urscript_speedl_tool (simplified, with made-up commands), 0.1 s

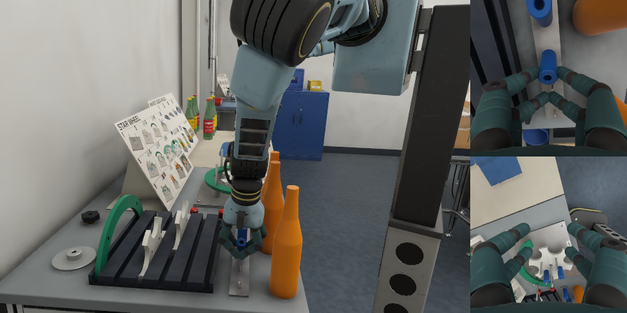R 129 214 1296, 4 100 2, 92 -3 -38, 46, tips 18 -31 131, 19 31 131, -19 31 130, -19 -31 130. L 28 400 631, -3 99 16, 98 6 -18, 16, tips 19 15 130, 19 -17 130, -19 -5 126, -19 6 127. Base. Camera 426, 1 29 96, 100 -4 0

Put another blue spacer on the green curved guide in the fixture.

right: speedl(in_tool([0.000, 0.000, 0.000, 0.00, 0.00, 0.00]), a=5)
right: rq_move(149)
right: set_thumb([0.000, 0.000, 0.000])
right: set_index([0.000, 0.000, 0.000])
right: set_middle([0.000, 0.000, 0.000])
right: set_ring([0.000, 0.000, 0.000])
left: speedl(in_tool([0.000, 0.000, 0.000, 0.00, 0.00, 0.00]), a=5)
left: rq_move(253)
left: set_thumb([0.000, 0.010, 0.012])
left: set_index([0.000, 0.000, 0.000])
left: set_middle([0.000, -0.020, 0.016])
left: set_ring([0.000, 0.019, 0.012])
set_base([0.000, 0.000, 0.00])
